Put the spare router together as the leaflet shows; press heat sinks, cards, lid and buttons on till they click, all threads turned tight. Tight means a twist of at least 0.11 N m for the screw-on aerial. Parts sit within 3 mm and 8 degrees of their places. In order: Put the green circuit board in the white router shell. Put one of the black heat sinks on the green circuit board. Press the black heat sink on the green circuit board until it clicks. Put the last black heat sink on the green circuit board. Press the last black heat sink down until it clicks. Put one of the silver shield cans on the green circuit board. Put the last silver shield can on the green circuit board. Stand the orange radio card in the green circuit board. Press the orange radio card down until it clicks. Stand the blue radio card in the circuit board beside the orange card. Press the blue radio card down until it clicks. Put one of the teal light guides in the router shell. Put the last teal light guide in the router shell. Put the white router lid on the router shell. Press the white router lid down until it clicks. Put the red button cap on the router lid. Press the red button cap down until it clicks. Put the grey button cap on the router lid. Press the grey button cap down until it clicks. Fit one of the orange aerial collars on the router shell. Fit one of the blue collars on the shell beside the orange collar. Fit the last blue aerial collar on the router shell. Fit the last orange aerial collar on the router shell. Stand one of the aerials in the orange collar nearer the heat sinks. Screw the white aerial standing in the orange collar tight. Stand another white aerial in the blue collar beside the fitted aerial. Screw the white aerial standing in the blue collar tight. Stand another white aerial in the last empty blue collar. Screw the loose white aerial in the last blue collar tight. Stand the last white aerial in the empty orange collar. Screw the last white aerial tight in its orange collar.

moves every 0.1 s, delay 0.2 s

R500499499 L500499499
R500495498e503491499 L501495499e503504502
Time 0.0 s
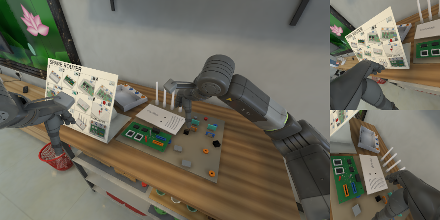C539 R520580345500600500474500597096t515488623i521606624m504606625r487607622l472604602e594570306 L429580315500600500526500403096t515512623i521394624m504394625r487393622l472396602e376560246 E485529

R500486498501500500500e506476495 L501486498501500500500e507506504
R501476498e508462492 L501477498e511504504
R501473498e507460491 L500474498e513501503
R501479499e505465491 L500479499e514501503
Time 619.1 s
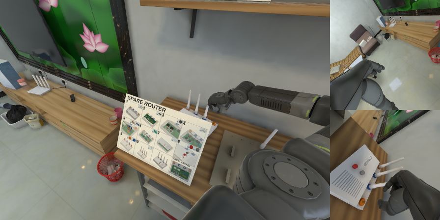C542 R577619386515598514433500574012t515527624i515566626m506544574r490540566l479539560e618553294 L373554217500600500576500435096t515512623i521394624m504394625r487393622l472396602e409535130 E461540

R557486468495503509500e510507457
R559487467496504507500e507509461
R559492467497504505500 Le501500499
R559495467498502503500
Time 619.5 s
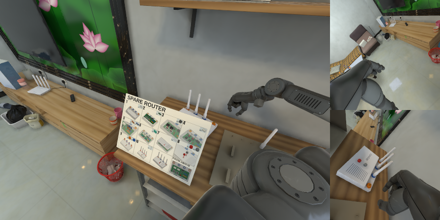C542 R599613374501600505436497577012t515527624i515566626m506544574r490540566l479539560e622556279 L373554217500600500576500435096t515512623i521394624m504394625r487393622l472396602e408535130 E461540

R559498467499501502500
R559503467
R551504471
R538503478
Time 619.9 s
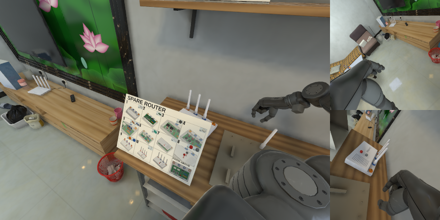C542 R623613361497600504438495578012t515527624i515566626m506544574r490540566l479539560e622560268 L373554217500600500576500435096t515512623i521394624m504394625r487393622l472396602e408535131 E461540

R522501487
R509499495
hold
hold
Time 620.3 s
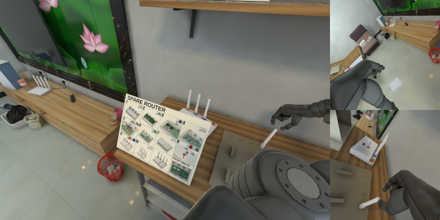C542 R633614355497600504438495578013t515527624i515566626m506544574r490540566l479539560e622561266 L373554217500600500576500435096t515512623i521394624m504394625r487393622l472396602e408535131 E461540

hold
R499508501
R498517501
R498521501499500499500
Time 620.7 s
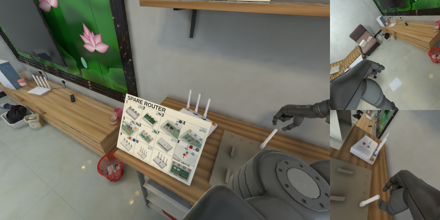C542 R634616354497600503438496578013t515527624i515566626m506544574r490540566l479539560e622562266 L373554217500600500576500435096t515512623i521394624m504394625r487393622l472396602e408535131 E461540

R498519501
R499514501
R499509500
hold
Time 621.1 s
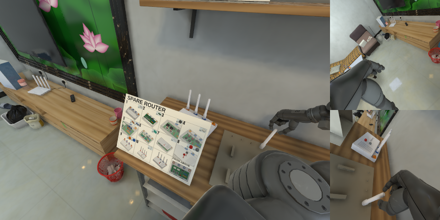C542 R634623354498600502438497578013t515527624i515566626m506544574r490540566l479539560e622565267 L373554217500600500576500435096t515512623i521394624m504394625r487393622l472396602e408535131 E461540

hold
hold
Rt500503500i500496500
Rt500505500i501494500
Rt500505500i501494500
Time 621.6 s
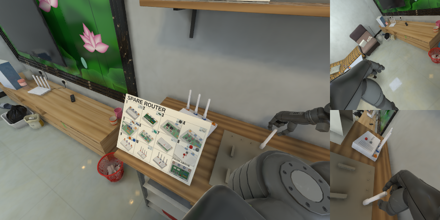C542 R634624354498600503438497578012t515528624i515565626m506544574r490540566l479539560e622565267 L373554217500600500576500435096t515512623i521394624m504394625r487393622l472396602e408535131 E461540

Rt500504500i501494500
Rt500504500i500494500
Rt500504500i501494500
Rt500501500i500497499
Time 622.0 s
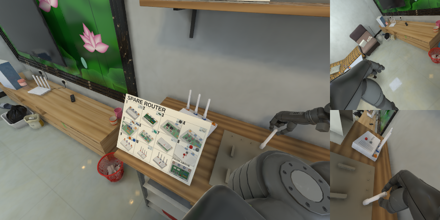C542 R634624354498600503438497578003t515533624i516558626m506544574r490540566l479539560e622565267 L373554217500600500576500435096t515512623i521394624m504394625r487393622l472396602e408535131 E461540

Rt500505498i501493497m500500499r500500499l500500499
Rt501510496i502489495m500500497r500500497l500500497
Rt501512496i502489496l501500497
Rt501512496m500500497r500500497
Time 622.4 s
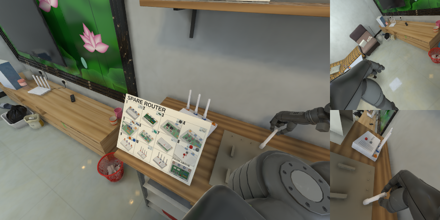C542 R634624354498600503438497578002t515533624i516556625m506544573r490540565l479539558e622565267 L373554217500600500576500435096t515512623i521394624m504394625r487393622l472396602e408535131 E461540

Rm500500497r500500497l501501498
Rm500500497r500500497l500500498
Rt501511497i502489496m500500497r500500497l500500498
Rm500500497r500500497l500500498
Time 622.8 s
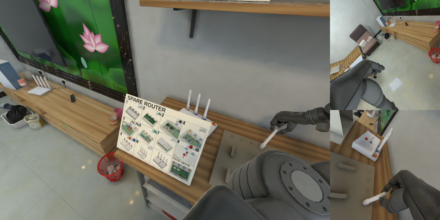C542 R634624354498600503438497578001t515534624i516556625m506544569r490540561l479540555e622565267 L373554217500600500576500435096t515512623i521394624m504394625r487393622l472396602e408535131 E461540

hold
R499496501m500500497r500501498l500501498
R498492501
R498486500m500500497r500501498l500501498
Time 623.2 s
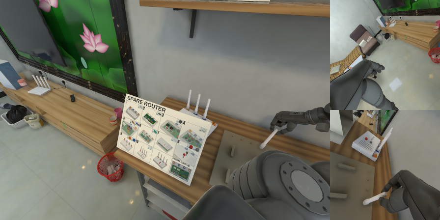C542 R634623354498600503438497578001t515534624i517556626m506544566r490540558l479540553e622565267 L373554217500600500576500435096t515512623i521394624m504394625r487393622l472396602e408535131 E461540

R499481500
R495476503500502500500
R486471509500505500500t502511497m500501499r499502499l500501499
R474474517500509500500
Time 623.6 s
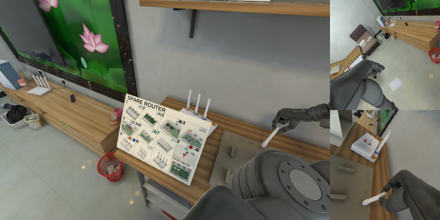C542 R633616355498600503439497579001t515534624i517556626m506544563r491541557l478541551e622562267 L373554217500600500576500435096t515512623i521394624m504394625r487393622l472396602e408535131 E461540

R461484525500514500500
R452494532499518500500
R448498535499520500500
R448499535500520500500
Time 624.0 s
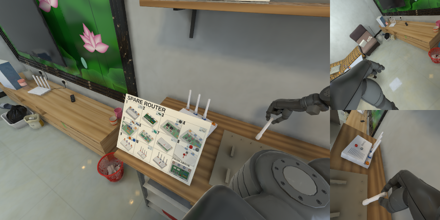C542 R620610363499600502453497588002t516534624i517556626m506545563r490543556l478542551e622555267 L373554217500600500576500435096t515512623i521394624m504394625r487393622l472396602e408535131 E461540

R448499534500520500500
R448499533500520501500
R448498534500520501500
R448499534500520501500e489491542
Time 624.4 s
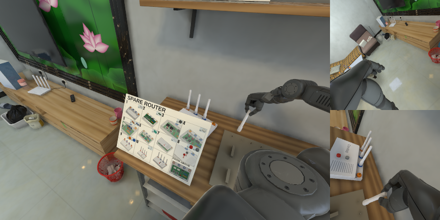C542 R598610378500600501481499598001t516534624i517556626m506545563r490543556l478542551e621542279 L373554217500600500576500435096t515512623i521394624m504394625r487393622l472396602e408535131 E461540

R448499534500520500500e488507545
R457501530500518500500
R469504522501513500500
R483505512501508500500
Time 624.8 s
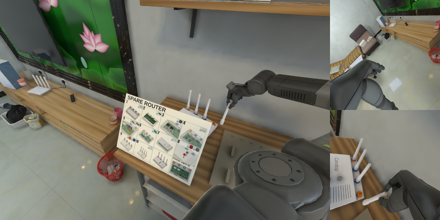C542 R580610390500600501505499600001t516534624i517556626m506545563r490543556l478542551e616542296 L373554217500600500576500435096t515512623i521394624m504394625r487393622l472396602e408535130 E461540

R492503505
hold
hold
hold
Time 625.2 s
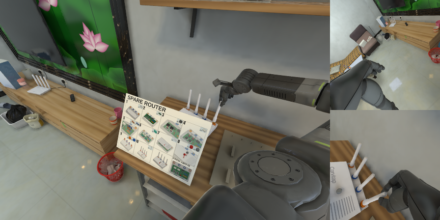C542 R577612392500600502510498599001t516534624i517556626m506545563r490543556l478542551e614544301 L373553217500600500576500435096t515512623i521394624m504394625r487393622l472396602e408535130 E461540

R500500500
R501500500
R502500500
R500501500
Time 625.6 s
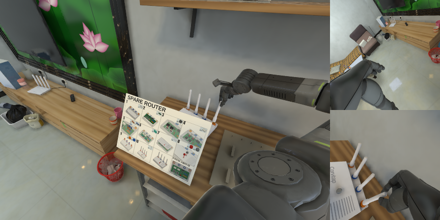C542 R577612392500600502510498599001t516534624i517556626m506545563r490543556l478542551e614544301 L373554217500600500576500435096t515512623i521394624m504394625r487393622l472396602e408535130 E461540

R499502500
hold
R499501501
hold
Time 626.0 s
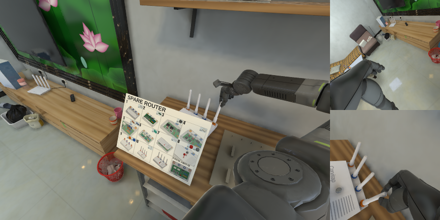C542 R578613392500600502510498599001t516534624i517556626m506545563r490543556l478542551e614544301 L373553217500600500576500435096t515512623i521394624m504394625r487393622l472396602e408535130 E461540

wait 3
R498500501
hold
R498501500
R499501500
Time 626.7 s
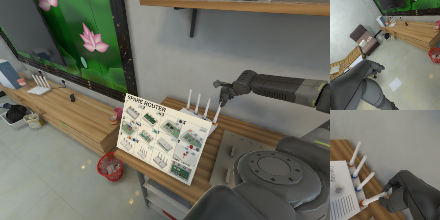C542 R577613392500600502510498599001t516534624i517556626m506545563r490543556l478542551e614544301 L373554217500600500576500435096t515512623i521394624m504394625r487393622l472396602e408535130 E461540

R499502500
hold
hold
hold
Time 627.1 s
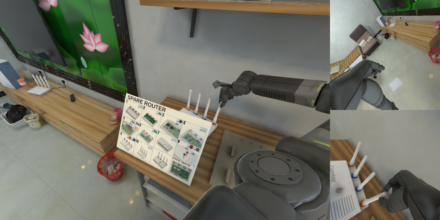C542 R577614392500600502510498599001t516534624i517556626m506545563r490543556l478542551e614544301 L373554217500600500576500435096t515512623i521394624m504394625r487393622l472396602e408535130 E461540

R499500500499504500500
R499501500500508500500
R498502501500511500500
R499502501500512500500
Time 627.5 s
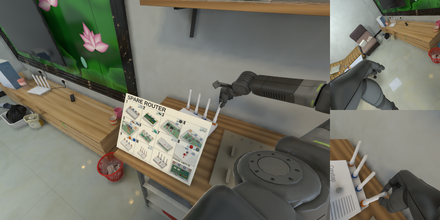C542 R578614392500600501513499599001t516534624i517556626m506545563r490543556l478542551e614544302 L373553217500600500576500435096t515512623i521394624m504394625r487393622l472396602e408535130 E461540

R499501500500513500500
R499501500500512500500
R499500500500508499500
hold
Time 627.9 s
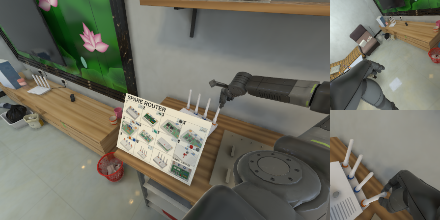C542 R577615391500600502529498596001t516534624i517556626m506545563r490543556l478542551e613545304 L373554217500600500576500435096t515512623i521394624m504394625r487393622l472396602e408535130 E461540

hold
hold
hold
hold
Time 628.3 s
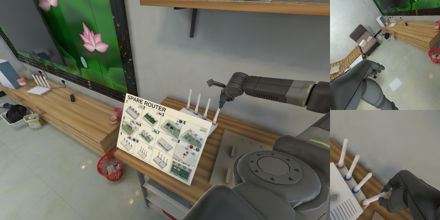C542 R578615391501600502534498594002t515534624i517556625m506545563r490543556l478542551e612546305 L373554217500600500576500435096t515512623i521394624m504394625r487393622l472396602e408535130 E461540

hold
Rt503512496i501490496
Rt502513496i502487495
Rt501505498i501496498m500500501r500500501l500500501
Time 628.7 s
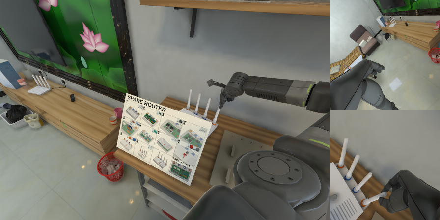C542 R578615391501600502534498594002t515534624i517556625m506545563r490543556l478542551e612546305 L373553217500600500576500435096t515512623i521394624m504394625r487393622l472396602e408535130 E461540

Rt499495500i500505500m500500502r500499502l500499502
Rt498496500i501505500m500500503r500499503
Rt494498500i505502500l501499502
Rt491502500i509498500m500500502r500500502
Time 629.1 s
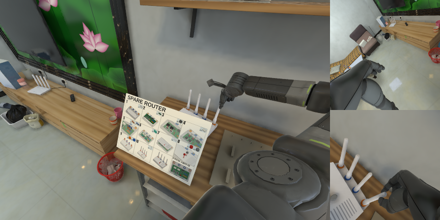C542 R578615392501600502534498594006t515531624i517559625m506545565r490542558l478541552e612546305 L373553217500600500576500435096t515512623i521394624m504394625r487393622l472396602e408535130 E461540

Rt490505500i509495500m500499502l501500501
Rt494506500i505494500r500500501l500500501
Rt501508500i499492499m500500502r500500501
Rt508510499i495489497r500500501l500500501
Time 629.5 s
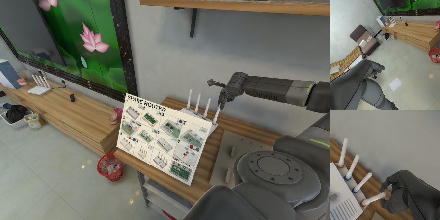C542 R578615392501600502534498594001t504534624i527556625m506544567r490542560l478541554e612546305 L373554217500600500576500435096t515512623i521394624m504394625r487393622l472396602e408535130 E461540

Rt510511498i494488496r500500501
Rt510506499i495491497
hold
R499500500t510506498m500500501r500500501
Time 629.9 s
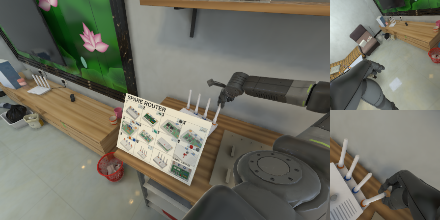C542 R578615392501600502534498594000t507539624i525552626m506545568r490542561l478541555e612546305 L373554217500600500576500435096t515512623i521394624m504394625r487393622l472396602e408535130 E461540

Rt510507497i496490495l501500501
Rt510508497
Rt510509497i496489495
Rt510511496
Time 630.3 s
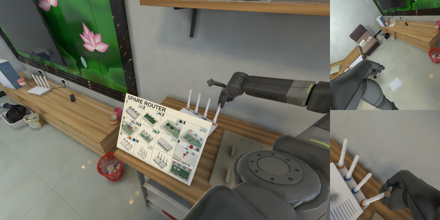C542 R578615392501600502534498594000t510536624i521554626m506545569r490542562l479541555e612546305 L373553217500600500576500435096t515512623i521394624m504394625r487393622l472396602e408535130 E461540

hold
Rt509512496
Rt505498500i499502500
Rt504494500i499505500
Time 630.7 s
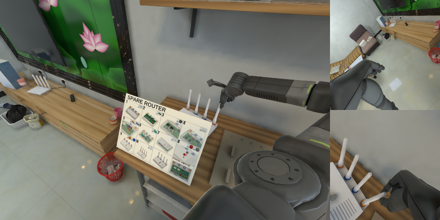C542 R578615392501600502534498594000t513535624i517555626m506545569r490542562l479541556e612546305 L373553217500600500576500435096t515512623i521394624m504394625r487393622l472396602e408535130 E461540

Ri499506500
Rt498497500i503504500
Rt491501500i508500500
Rt488504500i511496500
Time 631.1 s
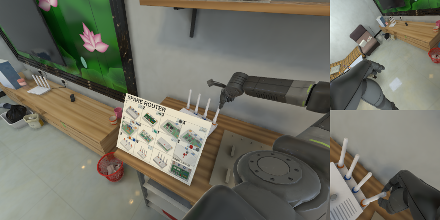C542 R577615392501600502534498594008t517530624i517560625m506545569r490542562l479541556e612546305 L373554217500600500576500435096t515512623i521394624m504394625r487393622l472396602e408535130 E461540

Rt490506500i509494500
Rt497507500i503493499
Rt505510499i496490498
Rt510512498i494488496
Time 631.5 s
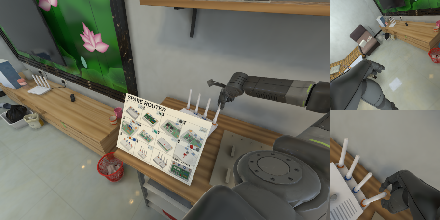C542 R578615392501600502534498594000t504535624i528554625m506545569r490542562l479541556e612546305 L373553217500600500576500435096t515512623i521394624m504394625r487393622l472396602e408535130 E461540

Rt511506499i495491497
hold
Rt510506498i496491496
Ri495491496
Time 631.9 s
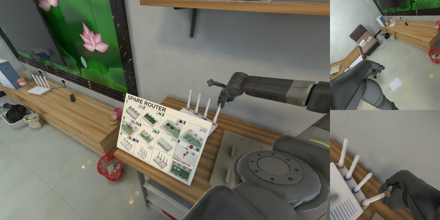C542 R578615392501600502534498594000t508538624i525553626m506545569r490542562l479541556e612546305 L373554217500600500576500435096t515512623i521394624m504394625r487393622l472396602e408535130 E461540

Rt510508497i495490495
Rt510510497
Rt510511496i498489495
Rt509512496i498488496
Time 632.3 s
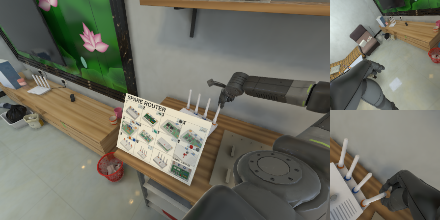C542 R578615392501600502534498594000t511535624i520554626m506545569r490542562l479541556e612546305 L373553217500600500576500435096t515512623i521394624m504394625r487393622l472396602e408535130 E461540

hold
Rt504499500i498501500
Rt503496500i499504500
Rt503495500i499505500
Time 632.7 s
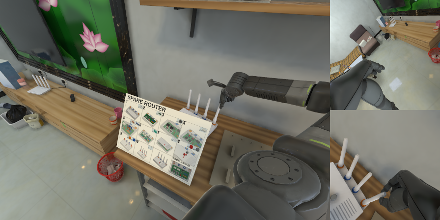C542 R578615392501600502534498594001t515534624i516555626m506545569r490542562l479541556e612546305 L373553217500600500576500435096t515512623i521394624m504394625r487393622l472396602e408535130 E461540

Rt500497500i501504500
Rt494499500i506501500
Rt488503500i510498500
Rt488506500i510495500
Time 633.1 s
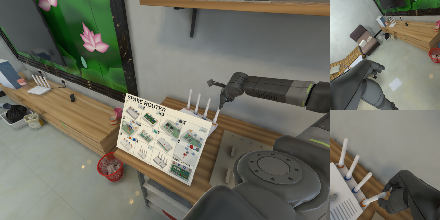C542 R578615392501600502534498594008t516530625i517560626m506545569r490542562l479541556e612546305 L373554217500600500576500435096t515512623i521394624m504394625r487393622l472396602e408535130 E461540

Rt494507499i506494499
Rt502509499i499491498
Rt509511498i495488496
Rt510511498i494488496
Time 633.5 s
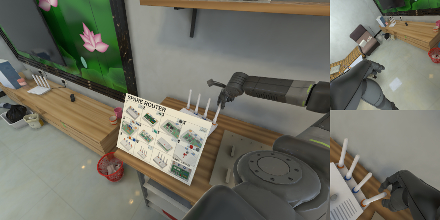C542 R578615392501600502534498594000t504536624i528554626m506545569r490542562l479541556e612546305 L373554217500600500576500435096t515512623i521394624m504394625r487393622l472396602e408535130 E461540

Rt510505499i495491497
Rt510505499
Rt510506498i496491496
Rt510508497i496491495
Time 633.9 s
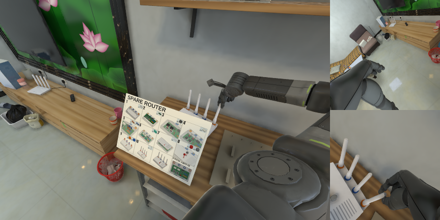C542 R578615392501600502534498594000t508539624i524552626m506545569r490542562l479541556e612546305 L373554217500600500576500435096t515512623i521394624m504394625r487393622l472396602e408535130 E461540

Rt510509497i496490495
Rt510510496
Rt510511496i498489495
hold
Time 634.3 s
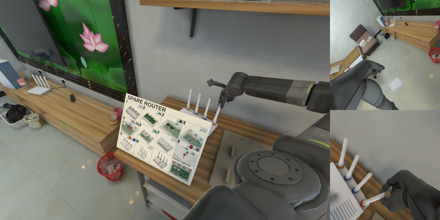C542 R578615392501600502534498594000t510536624i520554626m506545569r490542562l479541556e612546305 L373553217500600500576500435096t515512623i521394624m504394625r487393622l472396602e408535130 E461540

hold
Rt505497500i498503500
Rt505494500i498506500
Rt503494500
